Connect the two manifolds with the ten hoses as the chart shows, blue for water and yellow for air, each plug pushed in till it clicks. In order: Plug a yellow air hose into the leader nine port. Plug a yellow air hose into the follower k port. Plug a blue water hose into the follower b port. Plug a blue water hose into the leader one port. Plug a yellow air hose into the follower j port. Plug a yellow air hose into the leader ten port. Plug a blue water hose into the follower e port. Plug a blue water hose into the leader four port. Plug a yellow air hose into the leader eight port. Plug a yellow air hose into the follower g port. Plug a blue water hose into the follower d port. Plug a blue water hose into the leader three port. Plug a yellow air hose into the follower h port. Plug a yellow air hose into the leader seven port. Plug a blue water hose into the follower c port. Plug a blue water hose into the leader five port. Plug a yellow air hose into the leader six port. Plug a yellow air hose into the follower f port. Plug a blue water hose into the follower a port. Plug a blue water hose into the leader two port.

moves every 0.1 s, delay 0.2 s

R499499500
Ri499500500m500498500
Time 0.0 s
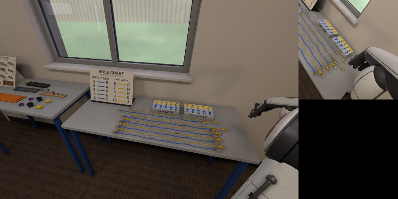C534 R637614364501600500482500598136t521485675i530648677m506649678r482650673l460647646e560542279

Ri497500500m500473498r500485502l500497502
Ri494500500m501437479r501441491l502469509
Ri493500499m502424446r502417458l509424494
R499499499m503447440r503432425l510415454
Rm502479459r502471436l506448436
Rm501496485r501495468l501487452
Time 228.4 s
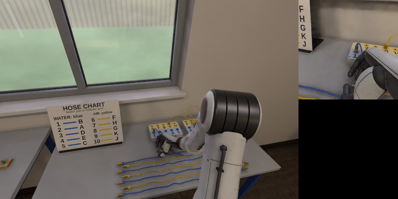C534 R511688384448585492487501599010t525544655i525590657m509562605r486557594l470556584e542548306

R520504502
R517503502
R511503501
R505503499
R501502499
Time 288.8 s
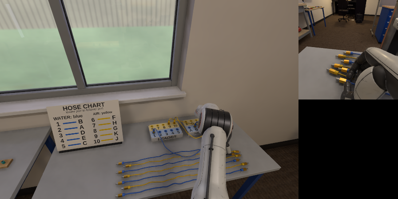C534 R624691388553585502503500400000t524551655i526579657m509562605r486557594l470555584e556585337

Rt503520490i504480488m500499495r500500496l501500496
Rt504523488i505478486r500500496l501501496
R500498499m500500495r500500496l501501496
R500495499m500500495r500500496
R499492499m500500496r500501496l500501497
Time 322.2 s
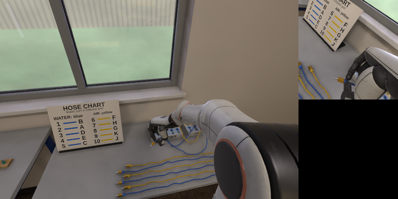C534 R509650373493599489445506583000t524551655i527577658m509564589r486561579l469560572e532535267

R513488523509501484500
R513493523509501484500
R514496524509501484500
R513498523508501484500
R512500521508502485500
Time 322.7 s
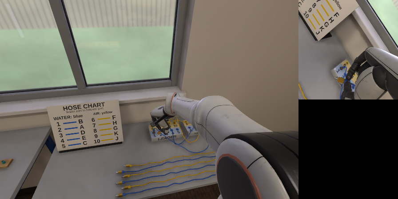C534 R517643387522597505450507586000t524551655i527577658m509564589r486561579l469560572e532535263

R512500520508501486500
R512500519507501487500
R512501518507501487500
R512502518507501487500
R513502520507501487500
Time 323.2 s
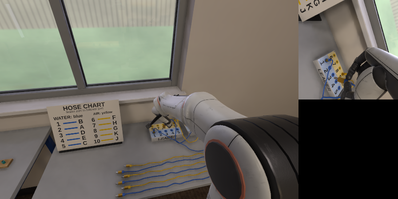C534 R525642399546588516455507589000t524551655i527577658m509564589r486561579l469560572e531536270

R514503522507501486500
R515505524508501485500
R516507525508502485500
R517513526508502484500
R517521526508501484500
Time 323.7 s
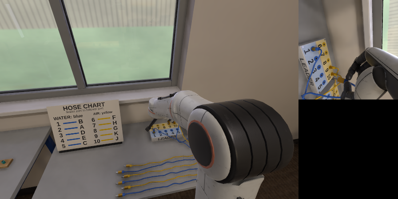C534 R533643412566571525459506591000t524551655i527577658m509564589r486561579l469560572e528537280

R513525520507500487500
R508525511505500492500
R504518503
hold
hold
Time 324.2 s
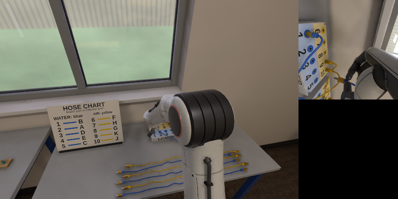C534 R539653423579554530462504592000t524551655i527577658m509564589r486561579l469560572e523544298

R501500499
hold
R501501499
R501508498501500499500
R501517498
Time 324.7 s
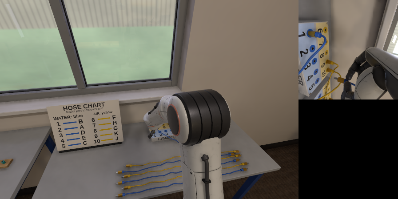C534 R539654423579553530462504592000t524551655i527577658m509564589r486561579l469560572e522545300

R500523498502500498500
R500523499
R500523499501500499500
R501522499
R501517498
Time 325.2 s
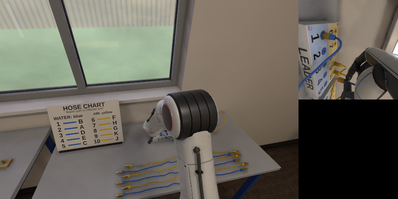C534 R539664423580551531462503593000t524551655i527577658m509564589r486561579l469560572e520548306

R501510499
R501506499
R501505499
R500503498
hold
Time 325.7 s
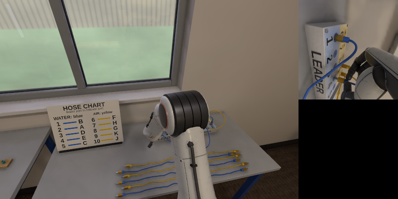C534 R539671423580550531462503593000t524551655i527577658m509564589r486561579l469560572e519552312

hold
R501501499
hold
hold
R501504497502500499500
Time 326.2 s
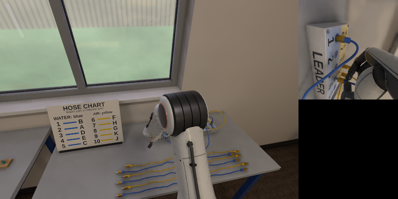C534 R539672423580550532462503592000t524551655i527578658m509564589r486561579l469560572e518552312

R501507496504500498500
R500509496503499499500
R500509497502500499500
R500510496501500499500
R500511496500500499500
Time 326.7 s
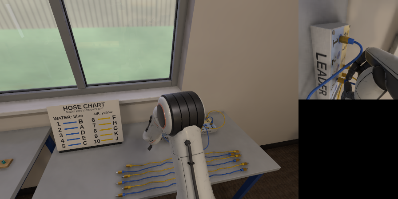C534 R539673423581548534462499592000t524551655i527578658m509564589r486561579l469560572e518554314

R501511495501500498500
R501512495502500498500
R502511496498500500500
R503511498494500501500
R504510499493500503500
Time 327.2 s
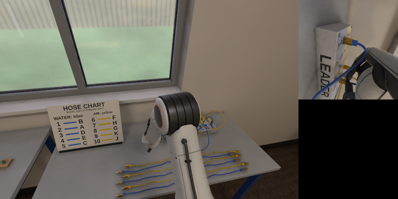C534 R538675423582545536462495592000t520552655i527578658m509564589r486561579l469560572e516556317

R504509498495500504500
R504505497498500501500
R504502497500500498500
R504498498
R503495498500500499500
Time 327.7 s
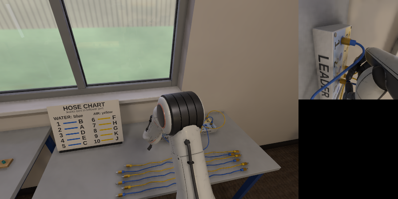C534 R538675423580550533462499592000t519552655i527578658m509564589r486561579l469560572e517554315

R503496498
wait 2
Rt503517491i502484490
Rt501506497i501494497
R502499498t500499500i500501500
Rt500498500
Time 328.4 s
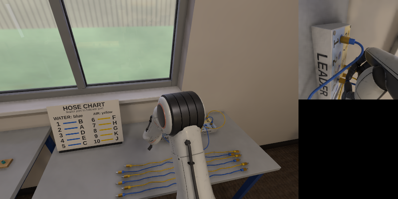C534 R539674423580549534462499592000t522551655i527578658m509564589r486561579l469560572e518554314

Rt500497500i500502500
Rt500497500i500503500
Rt500495500i499507500m500499502r500499502l500499502
Rt501498500i498506499m500499508r500500505
Rt501500500m500499508r500499506l501497507
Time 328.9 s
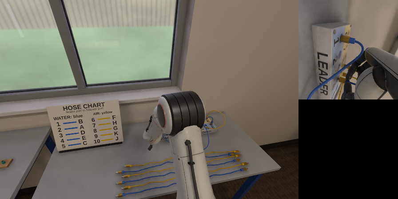C534 R539674423581549534462500592002t523549655i527580658m509564589r486561579l469560572e518554314

Ri499501499m500500509r500495506l501499504
Rm500499507r500496506l501498507
R502495500500501503500i500499500m500498506r500499506l501499506
R503491501500501505500t501501500m500500503r500501505
R504489502500501506500m500500502r500500503
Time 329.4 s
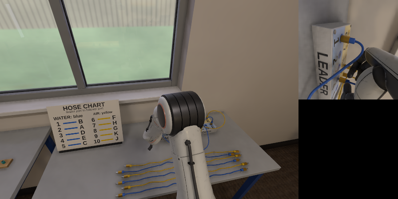C534 R539674423581549534462500592006t523547655i525586657m509563600r486557587l469557578e518554314

R503490501500501506500r500500502l500500501
R502493500500501504500
Rm500500501
hold
hold
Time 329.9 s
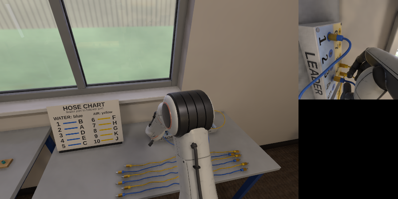C534 R540670424577556532464497593004t524548655i526586657m509561605r486557594l469556584e520551310

hold
hold
hold
R501499499
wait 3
Rt500505500i500494500
hold
Rt500505499i501494499
Rt500504499i501494499
Ri501495500
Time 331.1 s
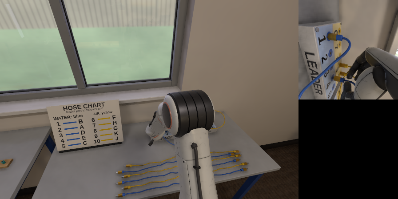C534 R541670424577556532464497593000t524552655i526581657m509561605r486557594l469556584e521551310

Rt500503500i500495500
Rt500504500i501495500
Rt500501499i500499499
Rt501509496i502491495m500500498r500500498l501500499
Rt502517491i503483490m500500495r500500496l501501496
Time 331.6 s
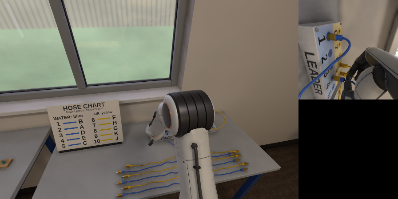C534 R541670424577556532464497593000t524554656i526577658m509561605r486557594l469556584e521551310

Rt503523487i504478486r500500496
Rt503520488m500500495r500500496l501501496
R500500499t503520489m500500495r500500496l501501497
R500503499r500500496l500501497
R500505498m500500496r500501496l500501497
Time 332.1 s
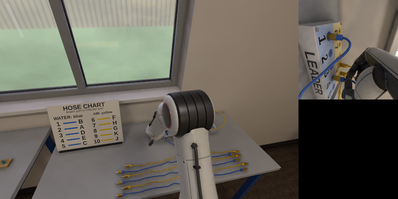C534 R541670423577556532464497593000t525558654i527573656m509562600r486557589l470557580e521551310

R500508497m500500496r500501496l500501497
R500511497m500500496r499501496l500501497
R500514496m500501496r499501496l500501497
R500515496i504481488r499501497l500501497
R501516497m500502498r500502498
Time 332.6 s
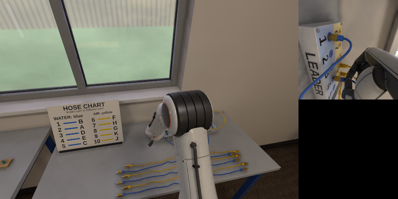C534 R540671424576556532464496593000t525558653i527573656m509562593r486558583l470559575e520551311

R502517498r500502499
R503518497m500501499r500502499
R503518495
R502518493
hold
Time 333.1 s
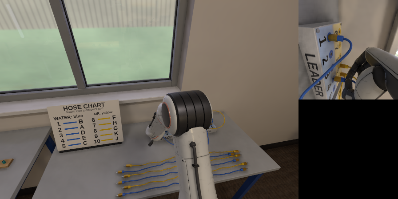C534 R540671425576556533464495593000t525558653i527573656m509564589r486560579l469560572e520552312

R500515496
R500512497
R500507498
R501505499
R501504499
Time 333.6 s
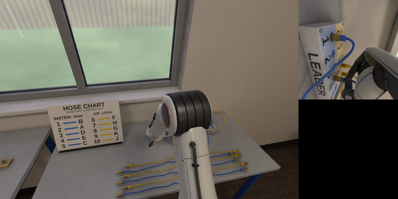C534 R540672424576556532464495593000t525558653i527573656m509564589r486561579l469560572e520552312

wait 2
R500502498t503517491i504484490m500500501r500500501l501499501
R499499498t501505496i501496495m500500503r500498506l502497503
R496496497t500491501i499510499m499499508r500497512l501497506
R492492496t500486503i498515501m499498509l501497511
R484485493t500486502i498514501m500499507
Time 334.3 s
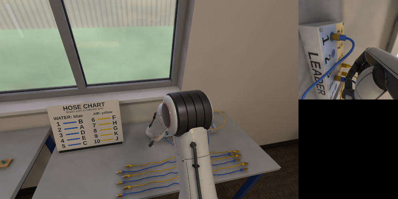C534 R541672423576556532464497593000t525558653i527574656m509564590r486560581l470558573e520551311

R480480491t500493500i499507501m500500503r500500503l500500505
R480478491m500500503r500500503
R483479491i500499500m500500503
R484474488t500501500m500500503
R485469482m500500503
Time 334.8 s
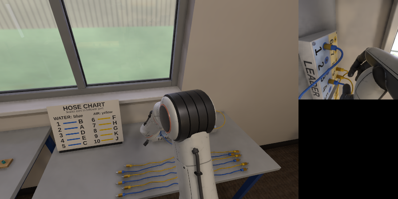C534 R532664420576556532464496593011t525543655i525590657m509562600r486557593l470556584e518547304

R492470473m500500503
R501477467
R505486470
R505492477
R503497487
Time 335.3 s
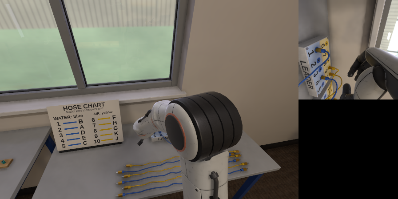C534 R527650408576556533463496593010t525544655i525590657m509562605r486557594l470556584e521540288

hold
hold
hold
B499500500
B490500500
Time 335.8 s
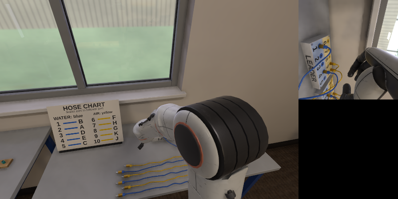C534 R528648402576556532464496593010t525544655i525590657m509562605r486557594l470556584e523538283

R501499499 B475500500
B462500501
B455499501
B458499501
B469500500
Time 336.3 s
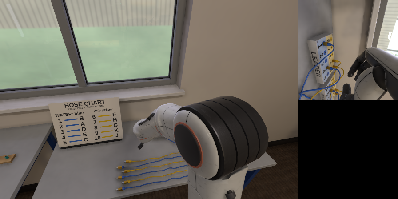C534 R528648402577556531464497593010t525544655i525590657m509562605r486557594l470556584e524538279

B486500500
hold
hold
hold
hold
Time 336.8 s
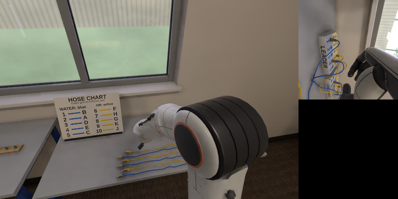C534 R528648402576556532464496593010t525544655i525590657m509562605r486557594l470556584e523538283

R491498495499500501500
R481499492497501502500
R478501491492504504500
R481504493488507507500
R484505495486507510500
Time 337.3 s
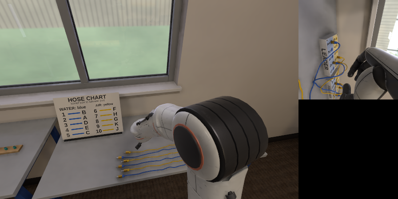C534 R524648401576558530464498593010t525544655i525590657m509562605r486557594l470556584e522538282

R486505495486507511500
R487505495487506513500
R488505495488505514500
R490504496488505515500
R491504497489504516500
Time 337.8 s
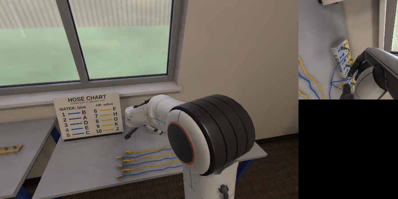C534 R514652396567574505475516595010t525544655i525590657m509562605r486557594l470556584e521539285

R491504496490503517500
R492504496492503517500
R492504496493503518500
R493504496493503518500
R493504496494503519500
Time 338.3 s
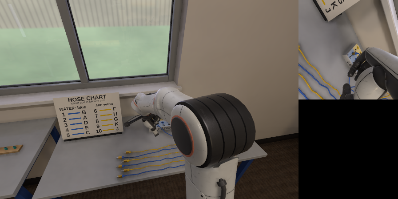C534 R507656393544589485475528593010t525544655i525590657m509562605r486557594l470556584e523540287

R493505496495503519500
R493505496497503519500
R492505495498504519500
R492505495499505519500
R492506494500505519500
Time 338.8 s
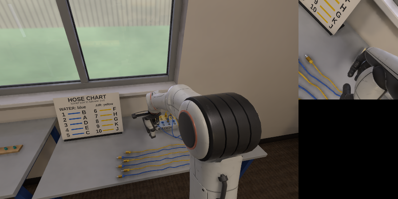C534 R500659390512596474469528591010t525544655i525590657m509562605r486557594l470556584e526540289

R492507494501506519500
R491507493502507519500
R490508493503508518500
R489509492503509516500
R489510492504510514500
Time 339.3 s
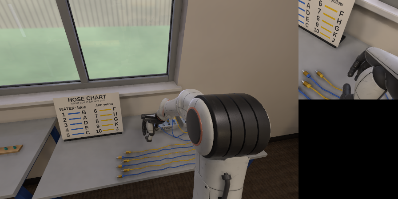C534 R492663387476594475469517593010t525544655i525590657m509562605r486557594l470556584e529540289

R489510492504510511500
R488511492504510509500
R488513492504509507500
R488516492503509504500
R487519493503509502500
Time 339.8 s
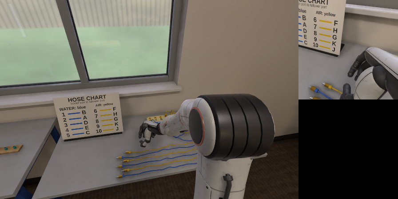C534 R483667385452587487482504598010t525544655i525590657m509562605r486557594l470556584e530540289

R487520495502507501500
R489519496
R492512497500502500500
hold
hold
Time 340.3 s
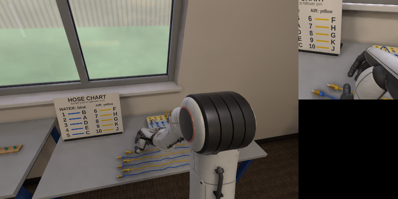C534 R476677383447585497494500600010t525544655i525590657m509562605r486557594l470556584e526541293

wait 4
R500499500
hold
hold
R499508499500498500500
R498516499500497500500
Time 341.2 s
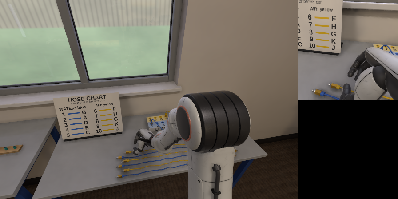C534 R475678383447585498495500600010t525544655i525590657m509562605r486557594l470556584e526542294

R496519499500497500500
R494517499
R492515498500499500500
R492513498
R495511499
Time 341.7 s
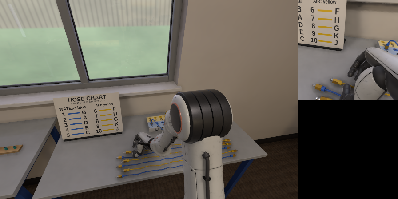C534 R473687382447585495491500600010t525544655i525590657m509562605r486557594l470556584e524545302

R497509499
R496504499
R494501498
R493499499
R493500499
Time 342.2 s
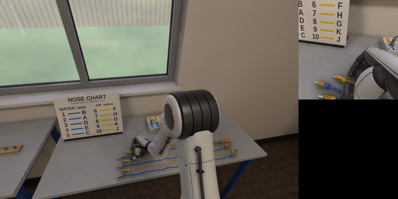C534 R470692382447585495491500600010t525544655i525590657m509562605r486557594l470556584e521548307

R495499499
hold
hold
hold
Rt500504500i501495500
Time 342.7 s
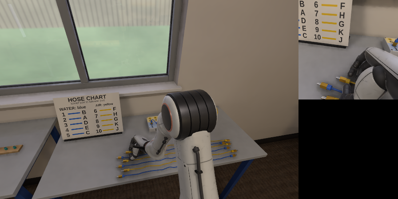C534 R467692382447585495491500600010t524544655i525590657m509562605r486557594l470556584e520548307

hold
Rt500504500i501495500
Rt500503500i500495500
Ri500495500
Rt499503500i500495500
Rt500504500i501494500
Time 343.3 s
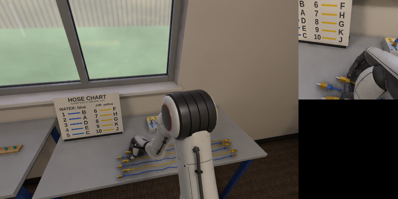C534 R467692382447585495491500600003t525548655i526584657m509562605r486557594l470556584e520548307

Rt500504500i501494500
Rt500500499i500498499
Rt501506497i501494496m500500499r500500498l500500499
R500498499t501507497i501493496m500500497r500500496l500500497
R501494499m500500496r500500496l501500496
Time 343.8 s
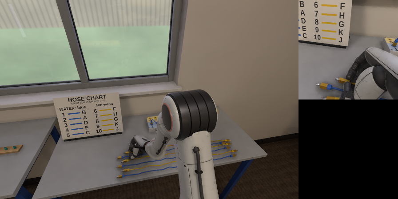C534 R467692382447585495491500600000t524550656i526578658m509562605r486557594l470556584e520548307

R501490499t501508497i501492496m500500496r500500496l501501497
R501488500t501509496m500500497r500501497
R500486500i502491495m500500497l500501498
R500482500
R501480499t502510495i502490494m500500498r499500498
